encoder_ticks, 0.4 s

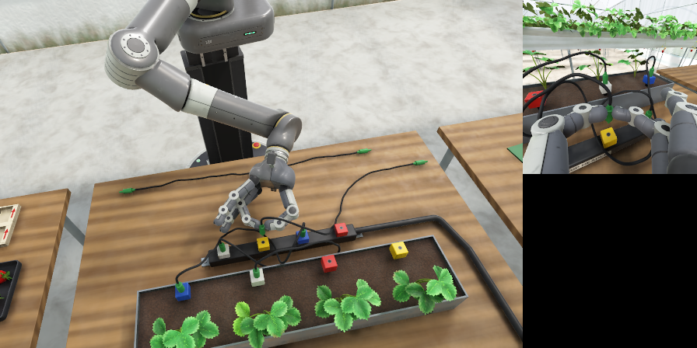R joints 41 92 54 114 45 -122 78, 707 -51 940, 84 -49 -23, -51 -86 -1, 6, tips 0 -16 158, 30 94 176, 0 13 161, -30 94 176. Torso joints 873. Base. Camera 1091 -137 1621, -61 15 -78, 30 95 -5
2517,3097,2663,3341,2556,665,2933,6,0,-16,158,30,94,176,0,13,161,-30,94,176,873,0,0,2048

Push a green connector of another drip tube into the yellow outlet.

2508,3114,2650,3320,2544,669,2941,0,0,-3,150,30,88,178,0,-10,147,-30,88,178,873,0,0,2048
